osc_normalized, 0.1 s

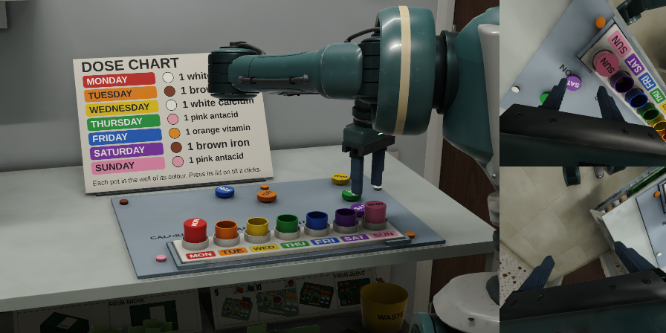R 396 -129 239, 0 0 -100, 0 100 0, 110. L 418 224 86, 1 0 -100, -79 61 -1, 55. Base. Camera -1117 333 641, 94 7 -32, 8 -100 1

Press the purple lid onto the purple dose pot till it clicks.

[0.000, 0.000, 0.000, 0.000, 0.000, 0.000, -1.00, 0.039, 0.013, -0.080, 0.000, 0.000, 0.000, 0.00, 0.000, 0.000, 0.000]
